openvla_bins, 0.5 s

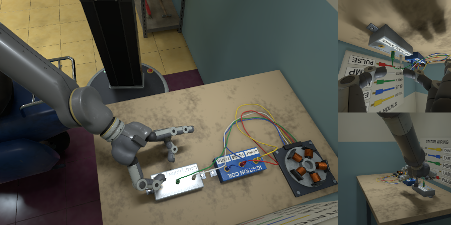R -3 157 566, 71 61 36, 45 -78 44, 38, tips 0 -31 159, 30 124 157, 0 30 160, -30 125 157. Camera 674, 4 -48 -88

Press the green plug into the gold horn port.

97 74 105 149 90 149 67 128 128 127 128 128 128 128 128 128 128 128 128
